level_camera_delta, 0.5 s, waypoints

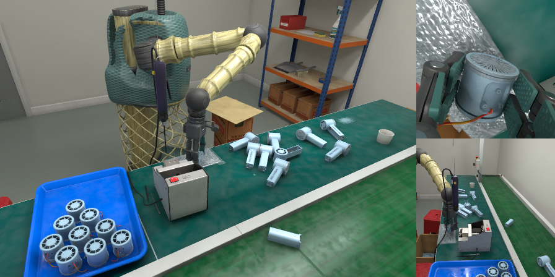R -36 618 892, -3 100 -5, -36 -6 -93, 53. Camera 672, 1 52 85, 100 -2 0

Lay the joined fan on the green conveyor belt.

R489509506487486504492
